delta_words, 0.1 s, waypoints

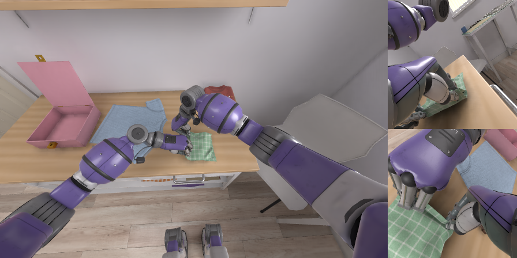R -37 527 337, 33 94 3, -94 33 -3, 0, tips 16 37 124, 22 49 125, 4 46 124, -12 47 121. L -29 526 236, 38 93 3, -92 38 -3, 0, tips 14 -37 125, 22 -50 126, 3 -49 126, -12 -47 122. Base. Head -5 55. Camera 1308, 0 82 57, 100 0 0

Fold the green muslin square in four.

R left 20 down 10 tipaway 0t506542476i495474486m501489494r500500500 L left 20 down 15 tipright 3 open 1t507454473i495527485m503515492r500500500 B500500500
